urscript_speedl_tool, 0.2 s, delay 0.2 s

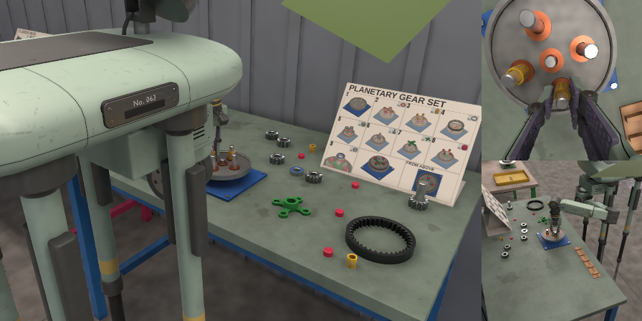R -84 519 1128, 0 100 0, -84 0 -54, 21. Base. Camera 600, 0 44 90, 100 -1 0

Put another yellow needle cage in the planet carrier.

speedl(in_tool([-0.001, -0.001, -0.053, 0.00, 0.00, 0.00]), a=5)
rq_move(181)
set_base([0.000, 0.000, 0.00])
